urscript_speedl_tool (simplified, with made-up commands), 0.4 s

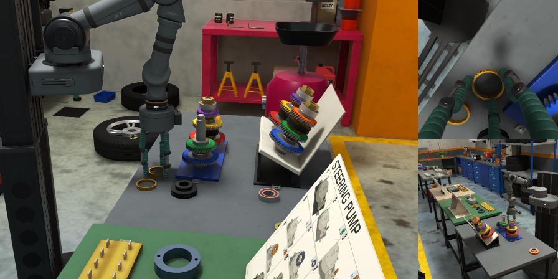R -143 608 1250, 0 100 0, 28 0 96, 57. Base. Camera 583, 1 38 93, 100 -2 0

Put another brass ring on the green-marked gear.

speedl(in_tool([-0.009, 0.003, -0.061, 0.00, 0.00, 0.00]), a=5)
rq_move(156)
set_base([0.000, 0.000, 0.000])
